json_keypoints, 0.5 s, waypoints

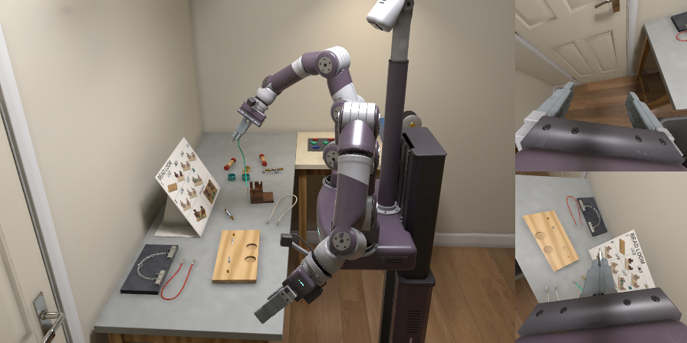R 432 -300 410, 60 29 -75, 80 -26 55, 3. L 282 506 322, 74 12 -67, -21 -90 -39, 94. Base. Camera 226 1294 1021, 8 -90 -43, -100 -7 -4
{"right": {"points": [360.2, -334.2, 499.6, 423.2, -296.7, 403.9, 441.5, -302.6, 416.4]}, "left": {"points": [193.2, 492.3, 402.1, 269.5, 455.0, 300.0, 293.7, 557.2, 344.4]}, "base": [0.0, 0.0, 0.000]}

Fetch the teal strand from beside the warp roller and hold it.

{"right": {"points": [359.9, -333.2, 500.1, 424.0, -296.0, 405.2, 440.0, -301.1, 416.1]}, "left": {"points": [193.0, 492.3, 401.9, 269.5, 455.2, 299.8, 293.6, 557.3, 344.4]}, "base": [-0.1, 0.5, 0.000]}
